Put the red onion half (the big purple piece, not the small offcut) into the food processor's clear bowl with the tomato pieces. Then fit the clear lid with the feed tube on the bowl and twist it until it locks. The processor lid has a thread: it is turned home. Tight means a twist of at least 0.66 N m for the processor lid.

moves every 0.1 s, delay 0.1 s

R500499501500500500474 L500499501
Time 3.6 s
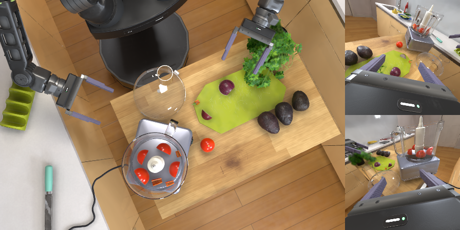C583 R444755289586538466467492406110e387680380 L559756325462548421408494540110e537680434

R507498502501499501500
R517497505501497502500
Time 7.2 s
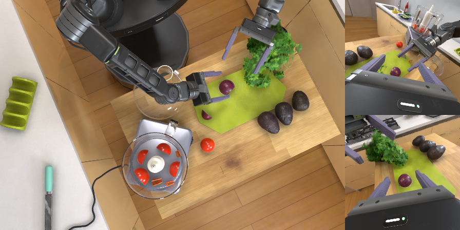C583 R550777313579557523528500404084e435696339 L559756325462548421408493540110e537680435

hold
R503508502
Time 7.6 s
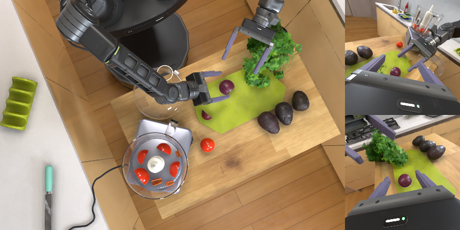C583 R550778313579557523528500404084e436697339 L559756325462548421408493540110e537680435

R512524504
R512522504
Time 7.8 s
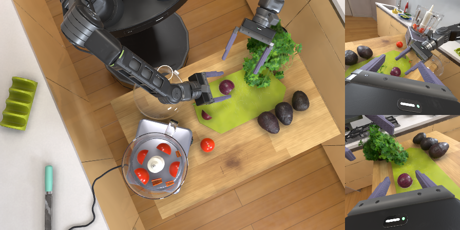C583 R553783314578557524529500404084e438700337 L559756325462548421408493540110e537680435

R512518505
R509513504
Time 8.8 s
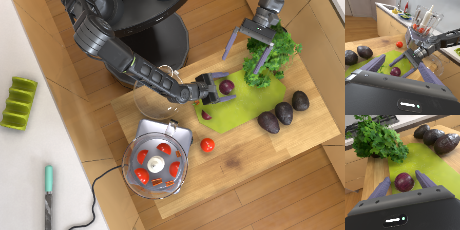C583 R559793316579557523528500404084e444706334 L559756325462548421408493540110e537680435

hold
R498499501499500500460
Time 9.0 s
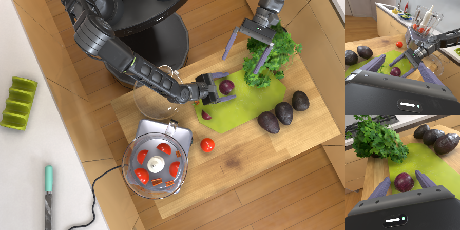C583 R559793316579557523528500404080e444706334 L559756325462548421408493540110e537680435

R498499501499500500460
R499499501500500500460
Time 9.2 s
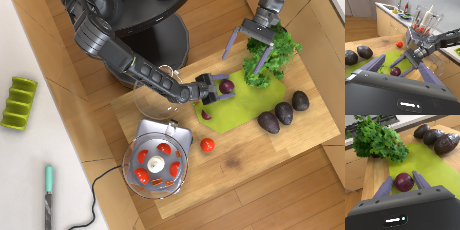C583 R559793316578558523528500404062e444706334 L559756325462548421408493540110e537680435

R499499500500500500490
R499499500500500500490
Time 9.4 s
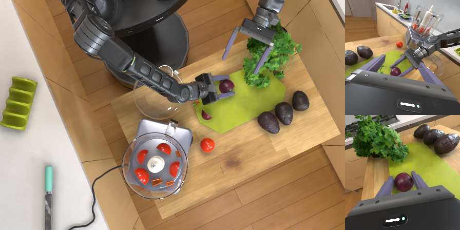C583 R559793316578558523528500404058e444706334 L559756325462548421408493540110e537680435

R499499500500500500490
hold
hold
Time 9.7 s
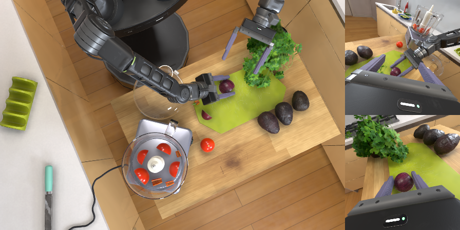C583 R559793316578558523528500404058e444706334 L559756325462548421408493540110e537680435

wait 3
R499496501 L498497501
R499490501e501491501 L498490501e500491499
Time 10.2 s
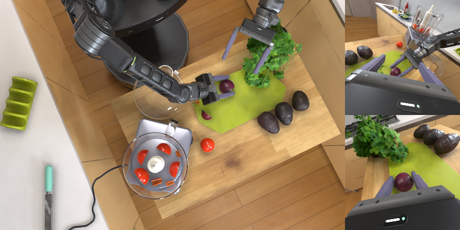C583 R559793316578558523528500404058e444706334 L559756325462548421408493540110e537680435

R498482501e502483500 L499482500e501482498
R498478500e501479499 L499478500e501478498
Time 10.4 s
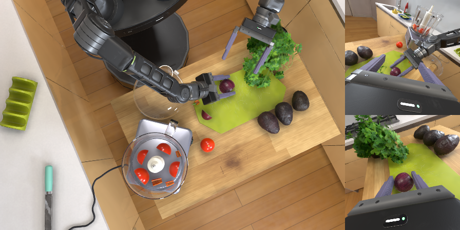C583 R559791316578558523528500404058e444704334 L559754325462548421408493540110e537679435

R499480500e501481499 L499481501e501479498
R499486500e501487499 L498486501e500485498
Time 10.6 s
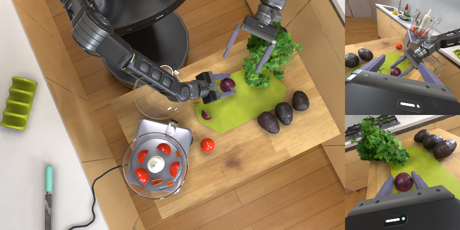C583 R559786316578558523528500404058e444699334 L560749325462548421408493540110e537674435

Re501495499
L498498500
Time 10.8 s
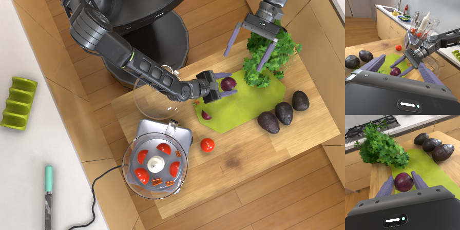C583 R559783316578558523528500404058e445696334 L560746325462548421408493540110e537670435

R499498501
hold
